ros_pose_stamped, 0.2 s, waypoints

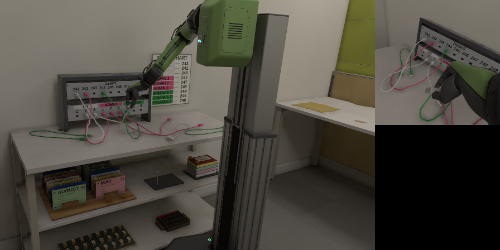R 316 -463 937, 23 5 -97, 44 -90 6, 2, tips 15 35 124, 16 59 126, 7 45 63, -10 42 56. Base. Camera 590 1148 1352, -33 -90 -30, -94 33 7
pose: {position: {x: 0.3162, y: -0.4626, z: 0.9366}, orientation: {x: 0.966, y: 0.227, z: 0.119, w: 0.001}}
gripper: {position: 0.0018}
thumb: {thumb_x: 0.0147, thumb_y: 0.0352, thumb_z: 0.1244}
index: {index_x: 0.0163, index_y: 0.0595, index_z: 0.1256}
middle: {middle_x: 0.0068, middle_y: 0.0446, middle_z: 0.0630}
ring: {ring_x: -0.0099, ring_y: 0.0423, ring_z: 0.0562}
base: {forward: 0.0000, left: 0.0000, turn_left: 0.000}

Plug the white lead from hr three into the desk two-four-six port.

pose: {position: {x: 0.3178, y: -0.4866, z: 0.9428}, orientation: {x: 0.980, y: 0.117, z: 0.157, w: 0.032}}
gripper: {position: 0.0000}
thumb: {thumb_x: 0.0201, thumb_y: 0.0708, thumb_z: 0.1065}
index: {index_x: 0.0227, index_y: 0.0235, index_z: 0.1057}
middle: {middle_x: 0.0068, middle_y: 0.0446, middle_z: 0.0629}
ring: {ring_x: -0.0099, ring_y: 0.0423, ring_z: 0.0561}
